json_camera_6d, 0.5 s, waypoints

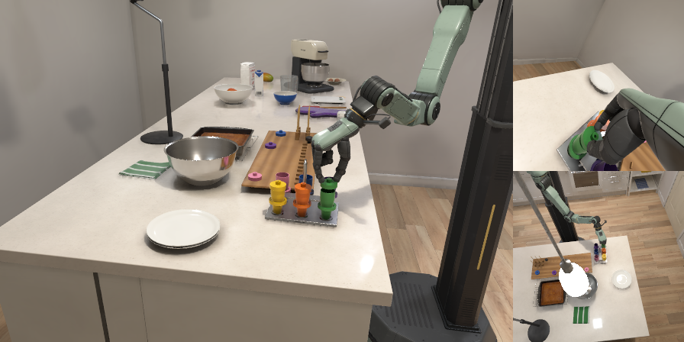R 200 15 1132, 0 93 38, -99 4 -10, 13, tips 19 32 149, 21 75 150, 8 54 76, -13 52 68. Base. Camera 588, 0 -92 -38
{"arm": {"position": [0.200, 0.015, 1.132], "rotation": [0.106, 0.375, -0.921, -0.994, 0.039, -0.098], "gripper": 0.013, "thumb": [0.019, 0.032, 0.149], "index": [0.021, 0.075, 0.150], "middle": [0.008, 0.054, 0.076], "ring": [-0.013, 0.052, 0.068]}, "base": [0.000, 0.000, 0.000]}

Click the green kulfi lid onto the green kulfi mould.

{"arm": {"position": [0.199, 0.022, 1.134], "rotation": [0.105, 0.378, -0.920, -0.994, 0.040, -0.098], "gripper": 0.000, "thumb": [0.020, 0.039, 0.147], "index": [0.022, 0.068, 0.148], "middle": [0.008, 0.054, 0.078], "ring": [-0.013, 0.050, 0.070]}, "base": [0.000, 0.000, 0.000]}
